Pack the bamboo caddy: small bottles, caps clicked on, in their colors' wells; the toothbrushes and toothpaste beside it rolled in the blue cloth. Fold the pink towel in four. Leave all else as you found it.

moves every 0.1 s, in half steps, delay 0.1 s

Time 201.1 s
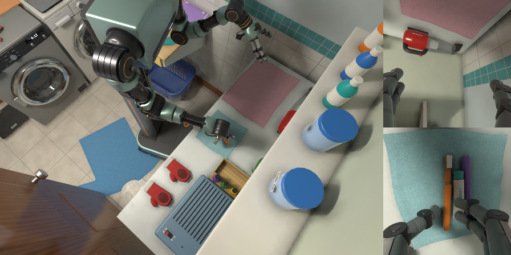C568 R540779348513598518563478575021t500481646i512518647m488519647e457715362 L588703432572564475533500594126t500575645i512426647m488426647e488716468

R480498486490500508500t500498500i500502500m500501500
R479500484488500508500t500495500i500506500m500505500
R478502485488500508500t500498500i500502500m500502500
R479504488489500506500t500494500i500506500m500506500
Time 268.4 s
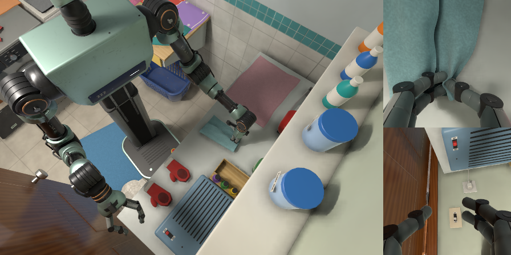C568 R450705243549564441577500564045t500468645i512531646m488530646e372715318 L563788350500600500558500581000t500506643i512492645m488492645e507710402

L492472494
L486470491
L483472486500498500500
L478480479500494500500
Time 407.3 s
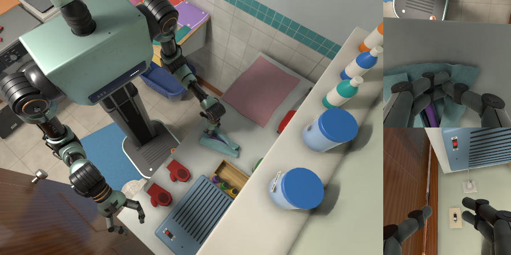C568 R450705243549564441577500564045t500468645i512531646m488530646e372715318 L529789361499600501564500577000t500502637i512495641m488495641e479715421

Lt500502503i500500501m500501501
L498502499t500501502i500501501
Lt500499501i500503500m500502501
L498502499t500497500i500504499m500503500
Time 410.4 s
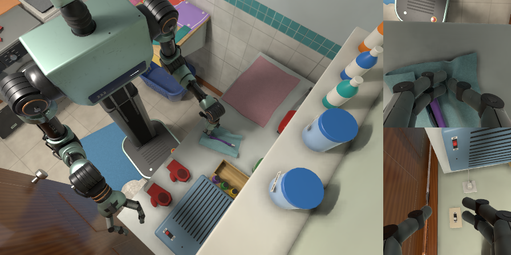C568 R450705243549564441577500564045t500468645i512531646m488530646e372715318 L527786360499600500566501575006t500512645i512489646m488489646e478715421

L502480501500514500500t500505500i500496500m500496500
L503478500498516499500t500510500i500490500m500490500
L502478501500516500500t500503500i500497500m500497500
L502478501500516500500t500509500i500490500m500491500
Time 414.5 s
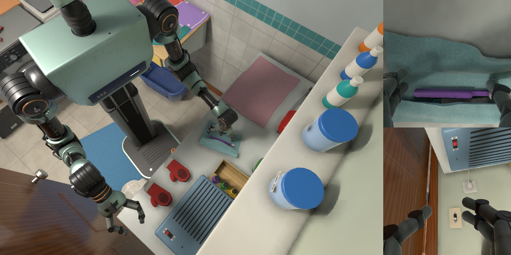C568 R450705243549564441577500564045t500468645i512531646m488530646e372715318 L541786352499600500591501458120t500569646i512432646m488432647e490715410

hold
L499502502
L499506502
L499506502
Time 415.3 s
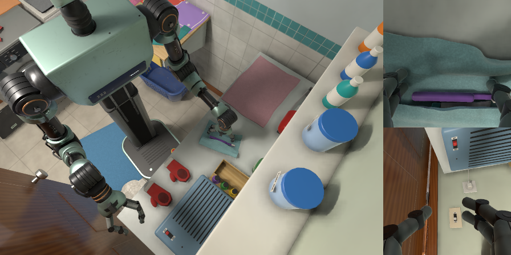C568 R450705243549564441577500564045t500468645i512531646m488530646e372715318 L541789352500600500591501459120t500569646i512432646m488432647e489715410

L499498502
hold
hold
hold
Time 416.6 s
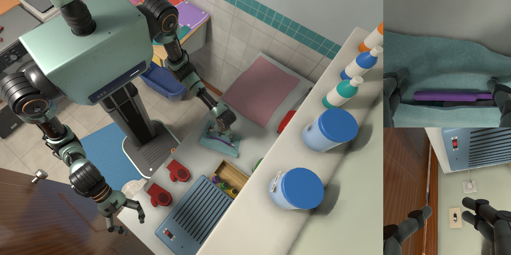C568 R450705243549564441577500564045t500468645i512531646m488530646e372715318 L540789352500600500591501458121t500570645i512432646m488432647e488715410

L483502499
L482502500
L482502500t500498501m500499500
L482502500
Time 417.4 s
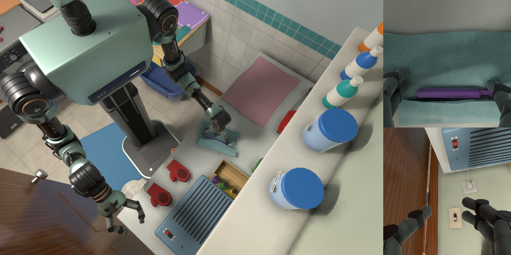C568 R450705243549564441577500564045t500468645i512531646m488530646e372715318 L534788351500600500591500459120t500570646i512432647m488433647e483716410

Li500500499
Lt500498500m500498499
hold
L496502502i500499500
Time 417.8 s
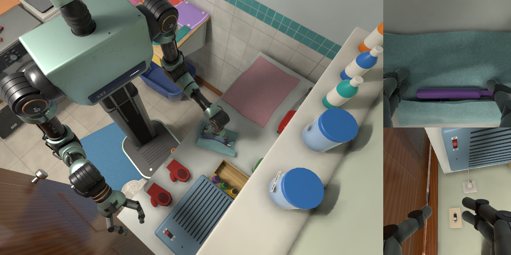C568 R450705243549564441577500564045t500468645i512531646m488530646e372715318 L533789351500600500591500459119t500569645i512432646m488432646e482716410

L496502505499498502500t500498501
L498502506499492502500m500499500
L498502509500488500500
L500502513500482500500
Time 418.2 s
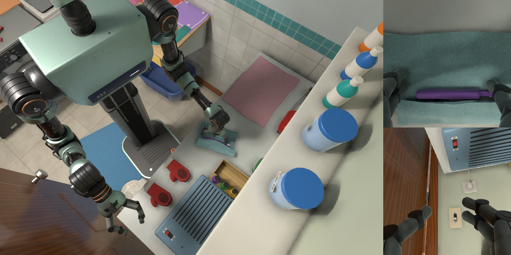C568 R450705243549564441577500564045t500468645i512531646m488530646e372715318 L533789351499600500592500462120t500569645i512431646m488431646e482716410

L500504516502478501500
L500502518502478501500i500501501
L500502518500478500500m500500501
L499504517500476500500
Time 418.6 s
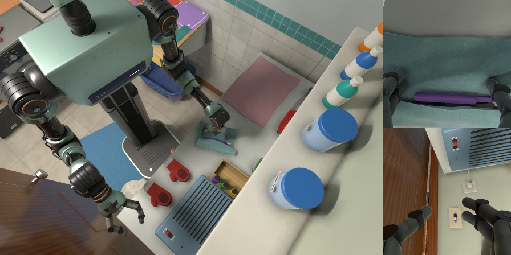C568 R450705243549564441577500564045t500468645i512531646m488530646e372715318 L533789354500600500597500476120t500568646i512431647m488431646e482716413

L499504517502476501500t500499500m500501501
L497502519502476501500
L497502519500476500500
L497502519500476500500t500500501
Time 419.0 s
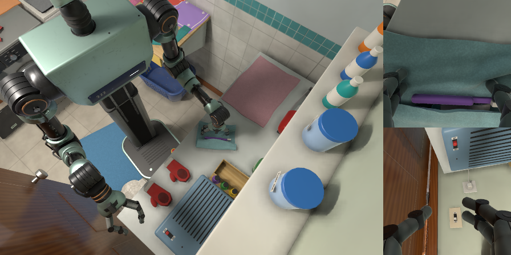C568 R450705243549564441577500564045t500468645i512531646m488530646e372715318 L533789356499600500600501493119t500568645i512432647m488431647e483716415

L496504517500476500500m500502500
L496502517500476500500i500500499
L495502519500476500500
L495504519500476500500t500499500m500502500
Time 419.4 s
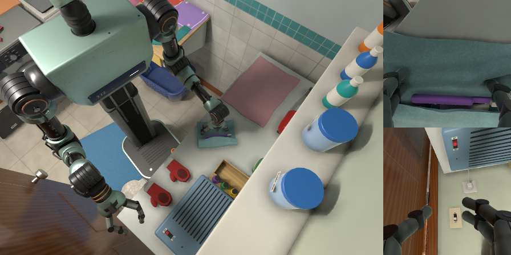C568 R450705243549564441577500564045t500468645i512531646m488530646e372715318 L533788359500600500600500510120t500569646i512433647m488432647e482715419

L493502518500476500500
L493502518500476500500
L493502518499476502500
L493502518500476503500
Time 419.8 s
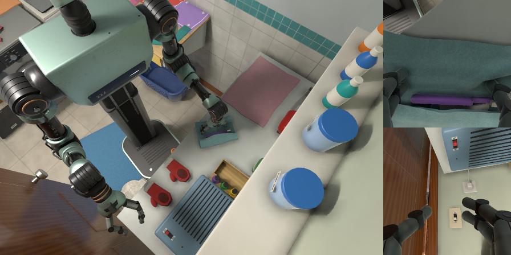C568 R450705243549564441577500564045t500468645i512531646m488530646e372715318 L532789363500600499596500527119t500569646i512432646m488432646e482715422

L491504516502476501500
L491504516500476500500t500499500i500499501
L490502518500476500500
L489502517502476501500m500501501
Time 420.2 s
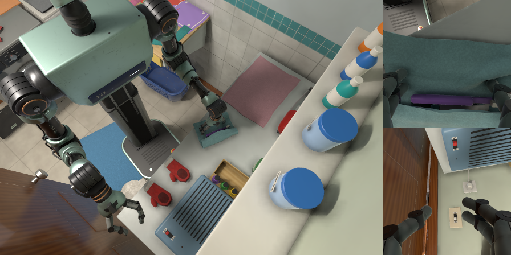C568 R450705243549564441577500564045t500468645i512531646m488530646e372715318 L530789365500600499590500543120t500569645i512432646m488432646e481714425

L490504515502476501500
L488504514500476500500
L487502515500476500500i500501500
L487502515500476500500
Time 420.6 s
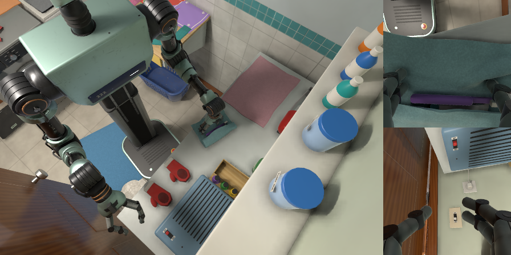C568 R450705243549564441577500564045t500468645i512531646m488530646e372715318 L529789368500600499582500558120t500569645i512431647m488432647e480714428

L487504515500476500500
L487502512500478500500
L488502511500484500500
L491504508500488500500
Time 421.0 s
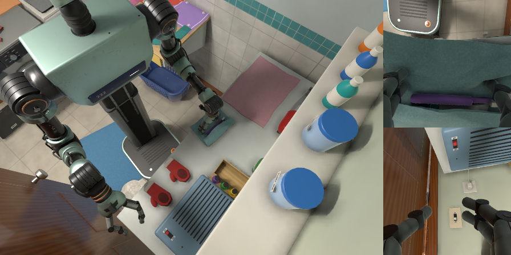C568 R450705243549564441577500564045t500468645i512531646m488530646e372715318 L526789370500600499571501570120t500569645i512432647m488432647e478713431

L494504508502490501500
Li500500499
hold
L496502505500500500500
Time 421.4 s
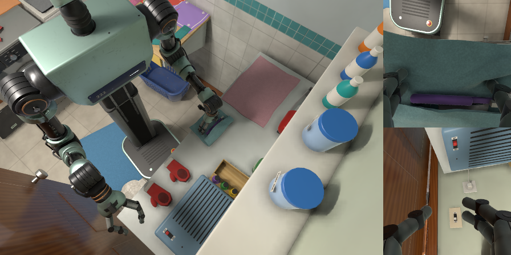C568 R450705243549564441577500564045t500468645i512531646m488530646e372715318 L526789371500600499568501574120t500569645i512432646m488432647e478713432

Lm500502500
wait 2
Li500500501
L493504505500496500500
L489502509500494500500
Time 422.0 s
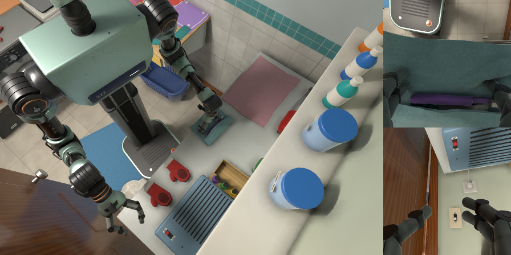C568 R450705243549564441577500564045t500468645i512531646m488530646e372715318 L526789371500600499568500574120t500569645i512432646m488432646e477713432

L486502514499494502500
L484504516500494503500
L483502514502492501500t500499501
L484502513500492500500
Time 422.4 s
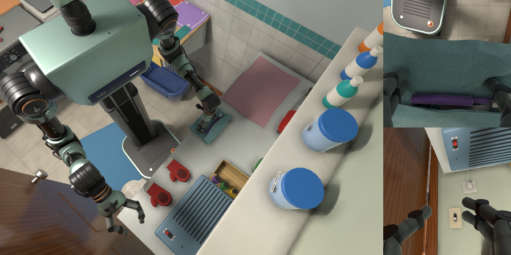C568 R450705243549564441577500564045t500468645i512531646m488530646e372715318 L523789373500600499564501577120t500569645i512431647m488432646e476712434

L488504511500494500500
L491504508m500501501
hold
Li500501500
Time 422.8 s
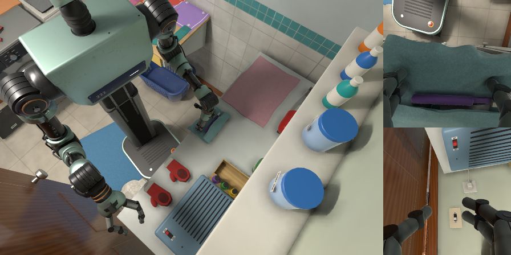C568 R450705243549564441577500564045t500468645i512531646m488530646e372715318 L522789374500600499561500579120t500570646i512431647m488432647e474711435

Lm500500501
Li500502500
L496492505i500502501m500500499
L496472505t500498500m500500499
L499450502495500496500t500499500i500499501
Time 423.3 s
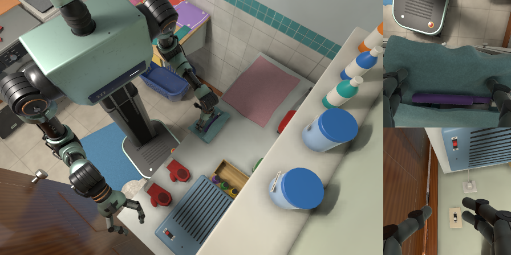C568 R450705243549564441577500564045t500468645i512531646m488530646e372715318 L521787375500600500561500579119t500569646i512433647m488433647e474711436

L498436499489500485500t500501500i500499500m500498500
L497432497482502477500t500503499i500498499m500498500
L496434492478502474500
L497442487478502474500i500498500m500499500
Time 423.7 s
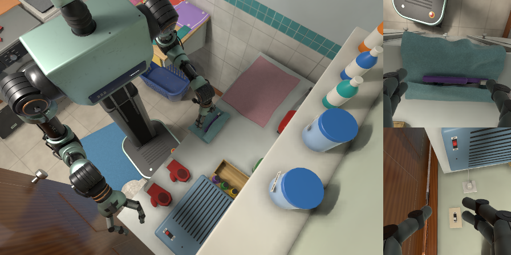C568 R450705243549564441577500564045t500468645i512531646m488530646e372715318 L522774374512599490562501578121t500570646i512432647m488431647e472708444

L500452482479502472500t500501500
L503466481481502476500t500501500m500499500
L503480484486502483500
L501490490492502488500
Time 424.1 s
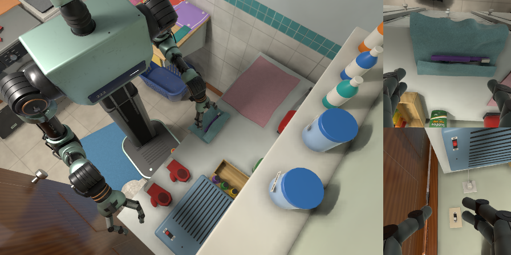C568 R450705243549564441577500564045t500468645i512531646m488530646e372715318 L522765369529593475563501577124t500571645i512430647m488430646e463703450

hold
hold
hold
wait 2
L499502502
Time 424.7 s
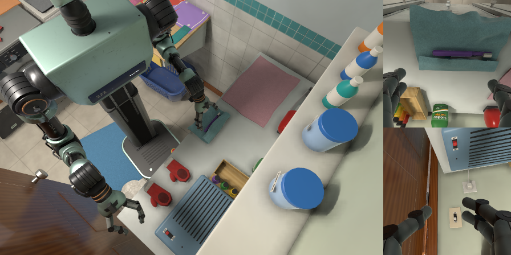C568 R450705243549564441577500564045t500468645i512531646m488530646e372715318 L523764368532591473564500577125t500572645i512430647m488429646e460703450

hold
L500500500
hold
hold
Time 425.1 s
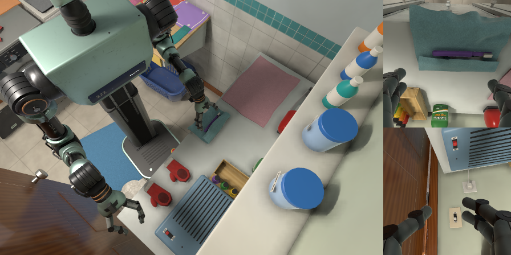C568 R450705243549564441577500564045t500468645i512531646m488530646e372715318 L523765368532591473564500577125t500572645i512430647m488429646e460703450

hold
B493500500
B480500500
B465500500
B454500500
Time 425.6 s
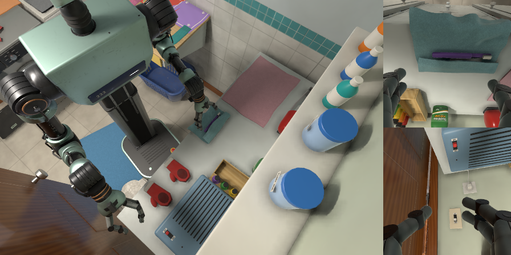C568 R449706244549565442577500564045t500468645i512531646m488530646e370715321 L521765370532591474564500577125t500572645i512430647m488429646e458703453

B445500500
B441500500
B442500500
B449500500
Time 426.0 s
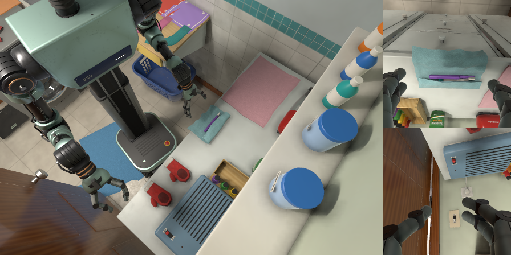C568 R432705263549564441577500564045t500468645i512531646m488530646e355715338 L505764389532591473564500577125t500572645i512430647m488429646e443702470

B457500500
B470500500
B485500500
hold
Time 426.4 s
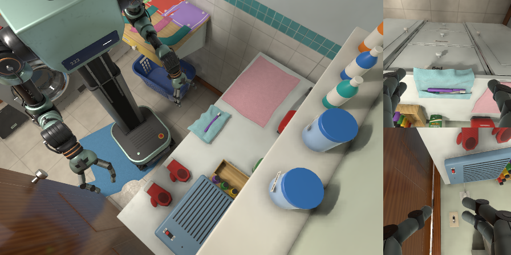C568 R420705278549564441577500564045t500468645i512531646m488530646e344715352 L493764403532591473564500577125t500572645i512430647m488429646e431703484

hold
hold
hold
hold
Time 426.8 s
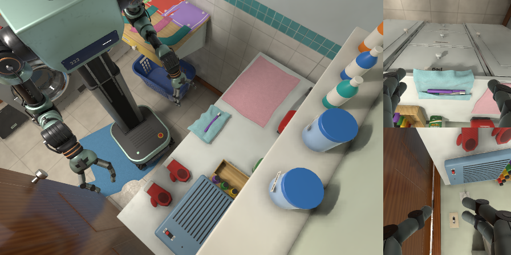C568 R421705277549564442577500564045t500468645i512531646m488530646e343715353 L494765403532591473564500577125t500572645i512430647m488429646e431703484

hold
hold
hold
L501500498
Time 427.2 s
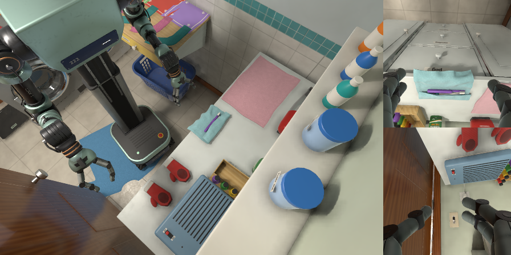C568 R420705278549564441577500564045t500468645i512531646m488530646e343715353 L493764404532591473564500577125t500572645i512430647m488429646e431703485

hold
R499504502 L499504502
R497512503e500514500 L499512502e500514500
R497526503e501530498 L499526502e500530500
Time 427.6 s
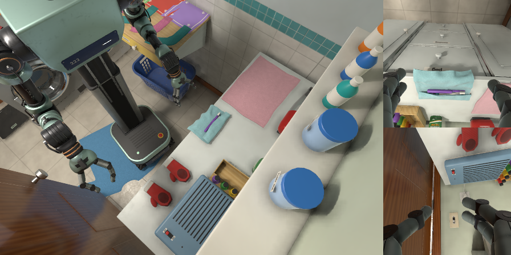C568 R421706277549564441577500564045t500468645i512531646m488530646e343715353 L493765403532591473564500577125t500572645i512430647m488429646e431703485

R499538502e500540500 L499538502e500540500
R500548500e498542506 L500548500e498542499
R499550502e498542506 L500548500e497542497
R499542502e499542502 L499542502e498542499
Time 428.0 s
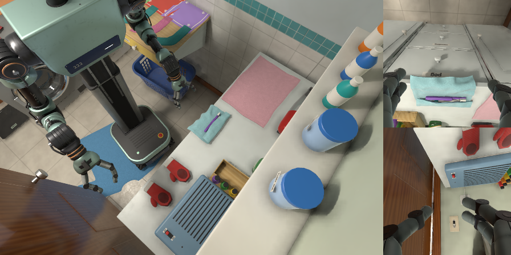C568 R420714278549564441577500564045t500468645i512531646m488530646e343722354 L493773403532591473564500577125t500572645i512430647m488429646e430710484

R499538502e500542500 L499540502e500540500
R499540502e500540500 L499540502e500540500
R499538502e501540498 L499538502e500540500
R499536502e500540497 L499536502e500540500
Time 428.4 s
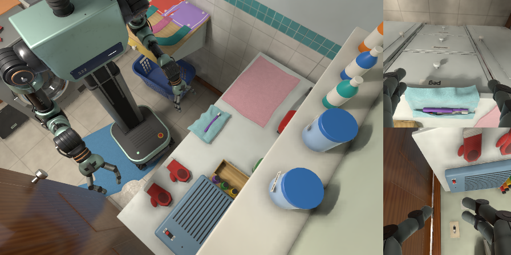C568 R420724278549564441577500564045t500468645i512531646m488530646e342731355 L493783403532591473564500577125t500572645i512430647m488429646e430720484

R499540502e500542500 L499540502e500542500
R499540502e501542498 L500540500e500542500
R499538502e501542498 L499538502e500542500
R499538502e500540497 L499540502e500542500
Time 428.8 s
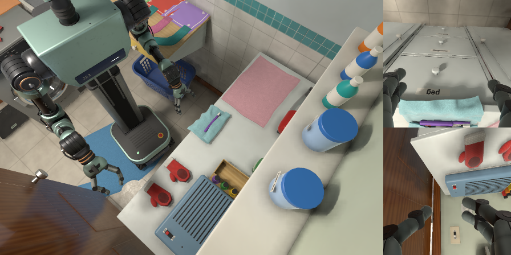C568 R420732278549564441577500564045t500468645i512531646m488530646e342740354 L493792403532591473564500577125t500572645i512430647m488429646e430729484

R499540502e498542499 L499542502e500542500
R499534502e501542496 L500534500e502542501
R500522500e505536491 L500522500e503536503
R500508500
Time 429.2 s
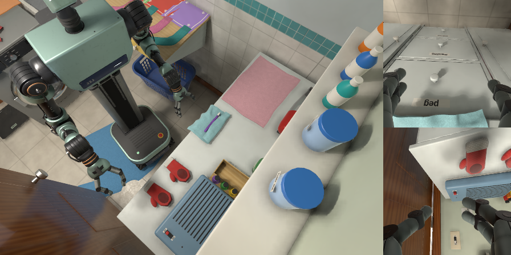C568 R420741278549564441577500564045t500468645i512531646m488530646e342749354 L493800403532591473564500577125t500572645i512430647m488429646e430737484

hold
hold
hold
hold
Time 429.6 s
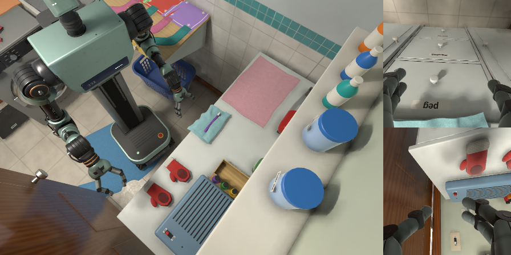C568 R420742278549564441577500564045t500468645i512531646m488530646e343752353 L493801403532591473564500577125t500572645i512430647m488429646e431740485

L498500499495500496500
R499500502 L498502499491502489500
L501502496487504484500
L504502493486504483500
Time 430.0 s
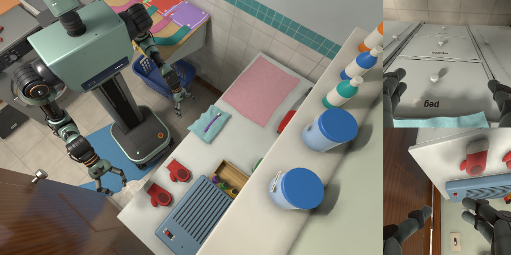C568 R421742278549564441577500564045t500468645i512531646m488530646e343752353 L493802403535589470564500577125t500572645i512430647m488429646e429739486

L510504488484502482500
L516506484481502479500
L521506481481504479500
L524508478481504479500
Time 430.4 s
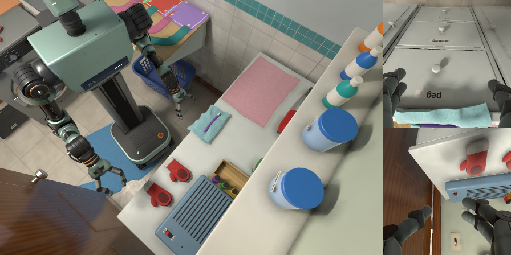C568 R420742278549564441577500564045t500468645i512531646m488530646e343752353 L496802400546579459566500575125t500572645i512430647m488429646e424737486

L526508478483504480500
L528508476483504480500
L534508471481504479500
L539508470480504480500
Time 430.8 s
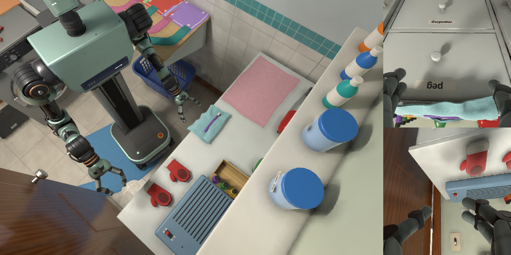C568 R420742278549564441577500564045t500468645i512531646m488530646e343752353 L502804395555565448568500573125t500572645i512430647m488429646e425738484

L540506468486504486500
L540504468491502489500
L534500471
L525498479
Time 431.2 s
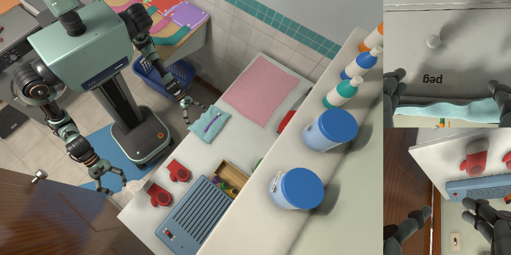C568 R420742278549564441577500564045t500468645i512531646m488530646e343752353 L511805387561552440570500571125t500572645i512430647m488429646e430743479

L515496489
hold
hold
hold
